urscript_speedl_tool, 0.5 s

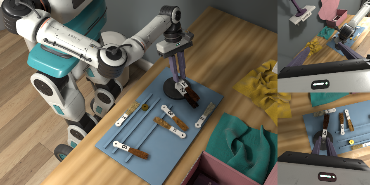R 156 953 817, 19 93 -31, -85 0 -53, 22. L 208 654 1031, 32 60 -74, -95 21 -24, 128. Camera 1041, 0 79 61, 100 0 0

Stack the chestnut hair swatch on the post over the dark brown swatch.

speedl(in_tool([-0.022, 0.001, 0.057, 0.00, 0.00, 0.00]), a=5) # right
rq_move(255) # right
speedl(in_tool([0.000, 0.000, 0.000, 0.00, 0.00, 0.00]), a=5) # left
rq_move(0) # left
